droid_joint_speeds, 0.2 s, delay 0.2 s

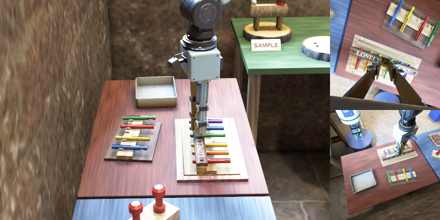R joints -22 54 82 0 44 -170, 875 340 80, 0 0 -100, 21 -98 0, 26. Torso joints 150. Camera 957 1703 837, 1 -89 -46, -100 0 -2

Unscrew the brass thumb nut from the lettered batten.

[0.01, 0.01, 0.01, 0.05, -0.04, 0.16, 0.77, 0.000]
